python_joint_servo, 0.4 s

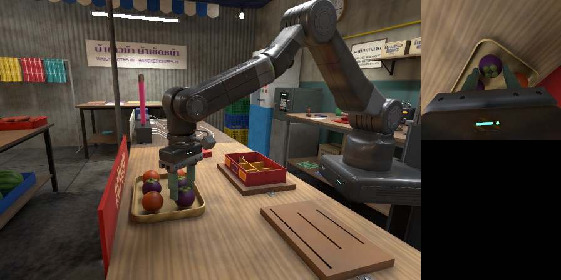R joints -30 63 51 0 66 62, 674 281 50, 0 0 -100, 52 85 0, 51. Torso joints 444. Base. Camera 569 815 316, 6 -97 -24, -100 -7 1
arm.servo_j([-0.526, 1.097, 0.885, -0.003, 1.160, 1.080])
arm.gripper.move(0.051)
torso.move(0.444)
base.move(0.000, 0.000, 0.000)

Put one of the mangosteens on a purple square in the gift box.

arm.servo_j([-0.523, 0.973, 0.949, -0.003, 1.220, 1.076])
arm.gripper.move(0.048)
